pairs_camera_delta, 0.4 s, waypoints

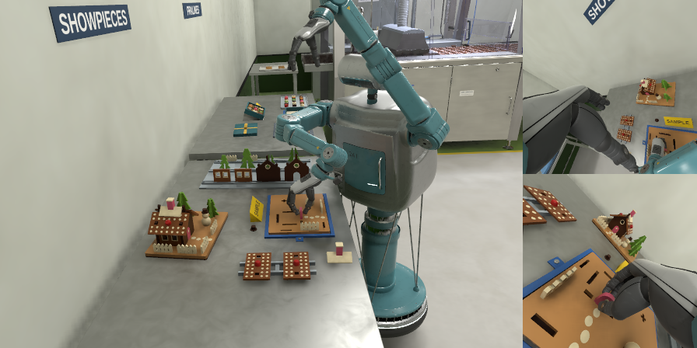R 136 126 1397, 1 92 39, -100 1 1, 12, tips 15 33 124, 21 60 125, 4 60 125. L 134 -337 1255, 1 94 35, 75 -24 62, 96, tips 15 12 123, 21 -106 124, 4 -106 125. Base. Camera 711, -6 -92 -39

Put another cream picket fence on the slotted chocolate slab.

R: position x=+0 y=-2 z=-1 grip=+2 thumb thumb_x=+0 thumb_y=-1 thumb_z=+0 index index_x=+0 index_y=+0 index_z=+0 middle middle_x=+0 middle_y=+2 middle_z=+0 | L: rotation rx=+0.3 ry=-0.2 rz=-0.5 | base forward=+0 left=+1 turn_left=+0.0
